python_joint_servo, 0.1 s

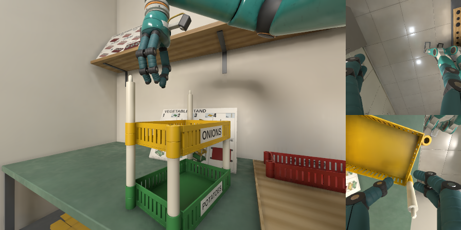R joints 124 80 -81 101 -62 103 117, 422 -263 1176, 0 -1 -100, -39 92 -1, 34, tips 0 -26 145, 12 25 146, -12 25 146. L joints 99 134 -74 115 -66 101 -84, 234 522 1116, 0 0 -100, 0 -100 0, 126, tips 0 75 145, 12 -74 147, -12 -74 147. Torso joints 467. Base. Head -45 0. Camera 171 -64 1089, 71 -71 0, -71 -71 0
right.servo_j([2.163, 1.397, -1.417, 1.764, -1.083, 1.802, 2.043])
right.gripper.move(0.034)
right.move_thumb(0.000, -0.026, 0.145)
right.move_index(0.012, 0.025, 0.146)
right.move_middle(-0.012, 0.025, 0.146)
left.servo_j([1.731, 2.342, -1.283, 2.009, -1.147, 1.760, -1.465])
left.gripper.move(0.126)
left.move_thumb(0.000, 0.075, 0.145)
left.move_index(0.012, -0.074, 0.147)
left.move_middle(-0.012, -0.074, 0.147)
torso.move(0.467)
base.move(0.000, 0.000, 0.000)
head.move(-0.786, -0.001)

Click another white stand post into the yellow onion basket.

right.servo_j([2.164, 1.410, -1.414, 1.775, -1.080, 1.801, 2.044])
right.move_thumb(0.000, -0.026, 0.146)
right.move_index(0.012, 0.026, 0.146)
left.servo_j([1.734, 2.352, -1.278, 2.020, -1.143, 1.763, -1.462])
base.move(-0.005, -0.002, -0.012)
